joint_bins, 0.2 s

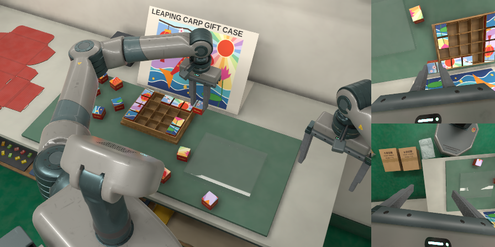R joints 104 35 -84 102 -76 101 -118, 579 -161 1051, -1 0 -100, -12 99 0, 128. L joints 84 51 -80 96 87 -96 62, 632 338 894, 0 0 -100, -31 95 0, 35. Torso joints 630. Base. Camera -91 -339 1921, 46 47 -75, 71 -70 -1

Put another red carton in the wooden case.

128 128 128 128 128 128 128 255 130 143 125 129 130 130 44 61 128 128 128 128
